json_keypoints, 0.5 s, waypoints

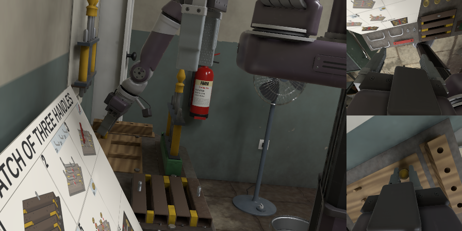R 553 -132 28, 44 5 -90, 12 -99 0, 26. L 165 409 336, 1 0 -100, 0 -100 0, 94. Camera 33 987 386, 25 -94 -23, -95 -29 13
{"right": {"points": [500.2, -138.4, 135.4, 550.5, -108.8, 28.0, 556.0, -154.9, 27.9]}, "left": {"points": [163.8, 408.3, 456.4, 164.9, 351.8, 336.2, 164.8, 465.8, 336.6]}}

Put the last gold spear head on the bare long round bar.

{"right": {"points": [500.3, -138.6, 148.4, 552.2, -122.0, 41.0, 554.6, -142.2, 40.9]}, "left": {"points": [165.5, 408.6, 456.4, 165.4, 351.7, 336.3, 165.4, 465.7, 336.5]}}
